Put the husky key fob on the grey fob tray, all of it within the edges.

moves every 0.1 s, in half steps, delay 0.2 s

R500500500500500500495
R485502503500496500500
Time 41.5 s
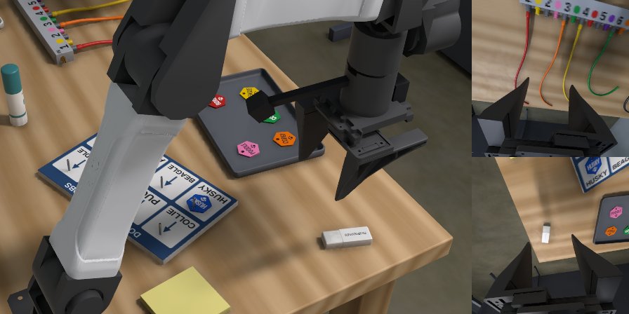C542 R533658422498600500450499586075 L459661550500600499449501586075

R462502511500492500492
R428502519500486500500
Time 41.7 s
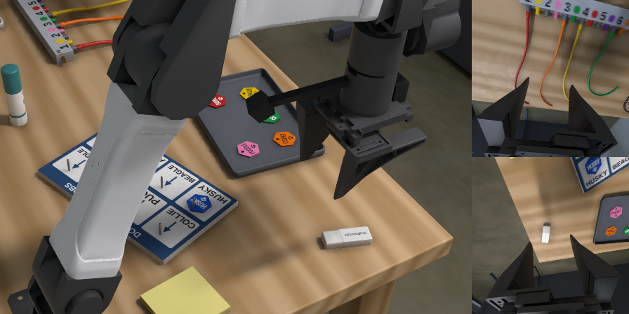C542 R533658423498600500449499586070 L459661550500600499449501586075

R402496529501480497492
R386498538502476496500
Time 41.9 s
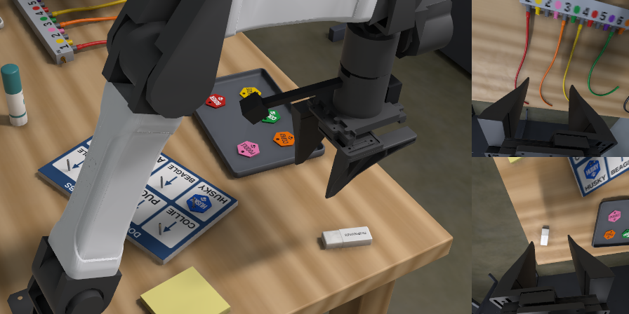C542 R530659423497600500447499585062 L459661550500600499450501586075

R381508541502474496494
R387528539501474497500
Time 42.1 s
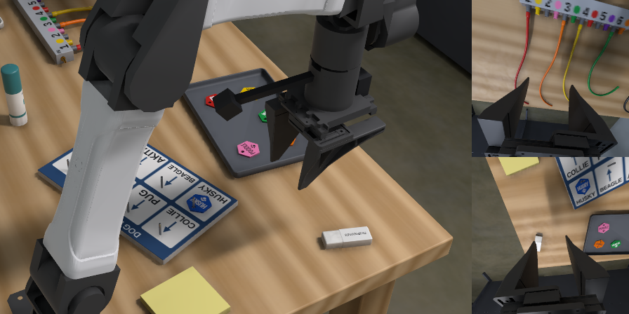C542 R521659426498600500442499581054 L459661550500600499449501586075

R395548537499474498500
R415558528499476498500
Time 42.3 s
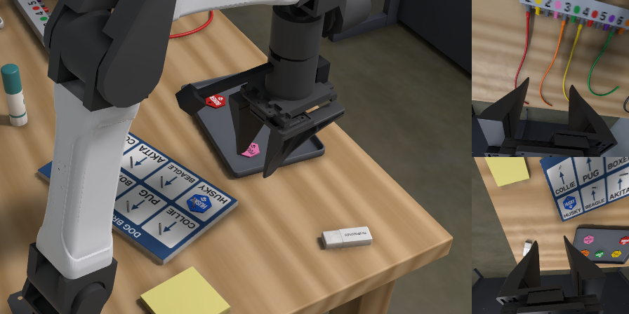C542 R511660430498600500435499576048 L459661550500600499449501586075

R443562516501480497500
R471552507501486497500
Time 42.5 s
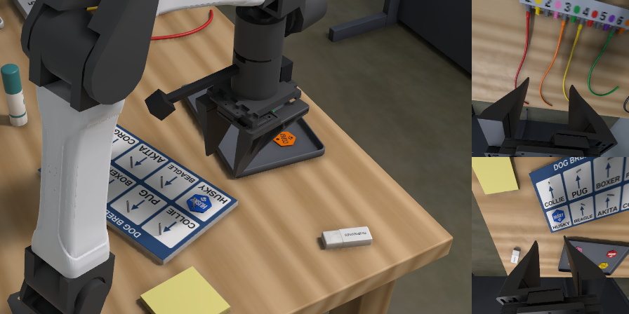C542 R502664434498600500430499571048 L459661550500600499449501586075

R490538499501492497500
R498520497
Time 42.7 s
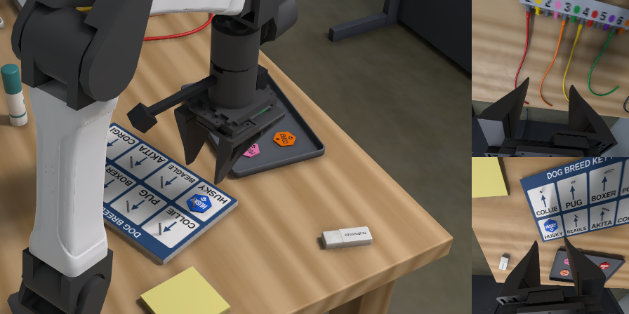C542 R498670435498600499426499567048 L459661550500600499449501586075

hold
R499506496
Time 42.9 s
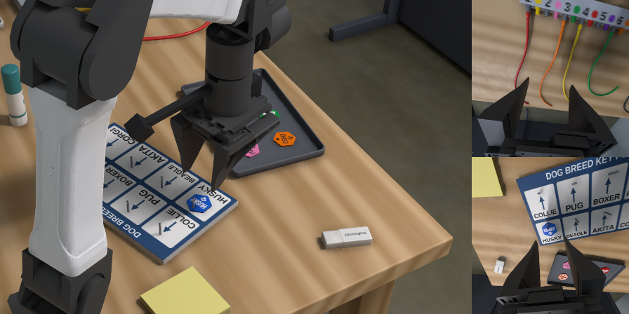C542 R497673435499600500424499566048 L459661550500600499450501586075

hold
hold
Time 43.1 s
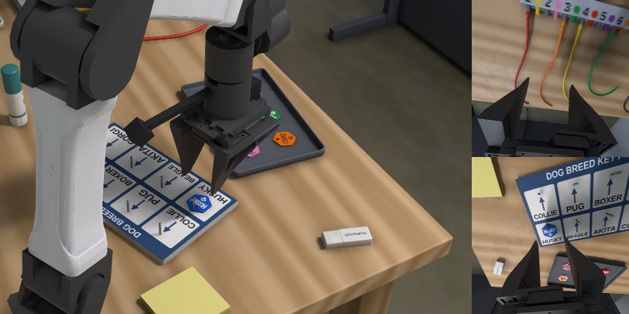C542 R497673435499600500424499565048 L459661550500600499450501586075

R501504497
R499514496
R499526496499498498497
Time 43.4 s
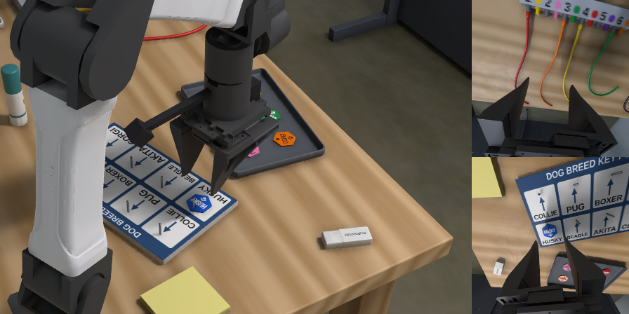C542 R497674435499600500424499565048 L459661550500600499449501586075

R498538494
R498544494
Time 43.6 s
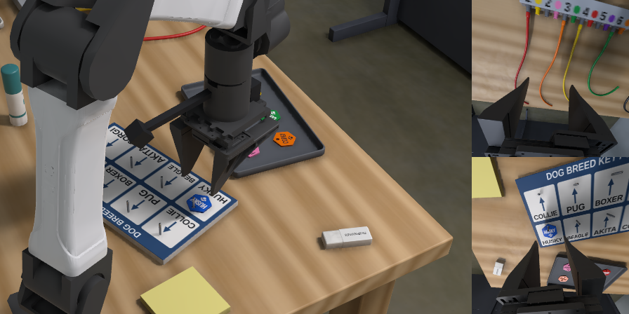C542 R497674435499600500424499565048 L459661550500600499449501586075

R497546492497496499500
R497542492
